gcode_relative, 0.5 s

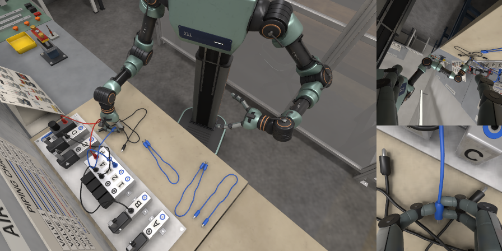R 496 -334 832, 23 1 -97, 15 -99 3, 6, tips 0 -13 129, 12 10 130, -12 11 130. L 302 188 1061, -23 -91 -34, 93 -10 -36, 126, tips 0 75 145, 12 -74 147, -12 -74 147. Base. Camera 833 212 1780, -48 -18 -86, -39 92 2

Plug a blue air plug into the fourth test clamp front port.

T1 G91 G1 X5.9 Y-16.2 Z30.4 A-2.8 B-15.1 C13.6 S0.0
